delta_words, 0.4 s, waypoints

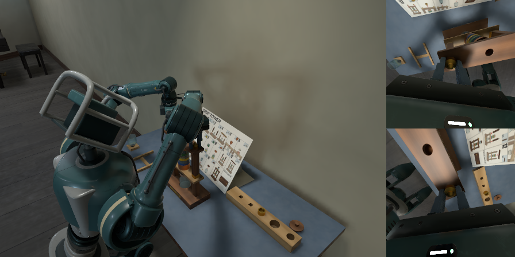R -8 604 877, 0 100 0, 93 0 38, 26. L -116 605 1022, 0 100 0, 15 0 -99, 25. Base. Camera 924, -1 51 86, 100 3 0

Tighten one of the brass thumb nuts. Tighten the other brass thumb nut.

R up 3 tipaway 0 open 11 L tipaway 0 open 10 B500500500
